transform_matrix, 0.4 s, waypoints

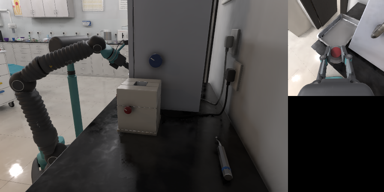R 188 417 1035, 3 81 -59, 100 -7 -4, 29. Camera 1008 -81 1242, -77 53 -35, 57 82 1
matrix: 0.069 0.997 0.033 0.188 0.587 -0.067 0.807 0.417 0.807 -0.036 -0.589 1.035; gripper: 0.029

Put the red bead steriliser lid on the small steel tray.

matrix: 0.098 0.993 0.064 0.182 0.571 -0.109 0.813 0.521 0.815 -0.043 -0.578 1.021; gripper: 0.000
